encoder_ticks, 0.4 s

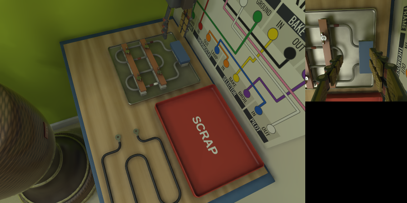R joints -14 39 16 64 0 60 99, 742 181 143, 0 -1 -100, 100 9 0, 58. Torso joints 258. Camera 473 -305 651, 19 41 -89, 95 -30 7
1886,2492,2236,2780,2044,2728,3178,58,258

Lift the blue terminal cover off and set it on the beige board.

1916,2556,2239,2738,2048,2697,3152,59,258
